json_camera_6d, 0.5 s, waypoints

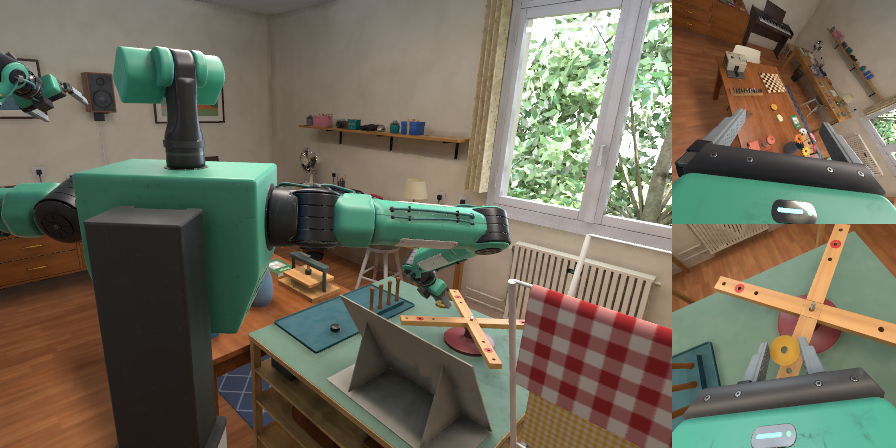R 362 263 1384, 53 67 52, 47 27 -84, 43. L -786 -332 1172, 3 16 99, 91 -42 4, 110. Base. Camera 786, 3 -96 -29
{"right": {"position": [0.362, 0.263, 1.384], "rotation": [0.702, -0.691, 0.172, 0.472, 0.272, -0.839], "gripper": 0.043}, "left": {"position": [-0.786, -0.332, 1.172], "rotation": [-0.417, -0.895, 0.156, 0.909, -0.415, 0.044], "gripper": 0.110}, "base": [0.000, 0.000, 0.000]}

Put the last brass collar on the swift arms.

{"right": {"position": [0.429, 0.278, 1.369], "rotation": [0.700, -0.693, 0.170, 0.472, 0.271, -0.839], "gripper": 0.033}, "left": {"position": [-0.785, -0.332, 1.172], "rotation": [-0.417, -0.895, 0.155, 0.908, -0.416, 0.044], "gripper": 0.110}, "base": [0.000, 0.000, 0.000]}
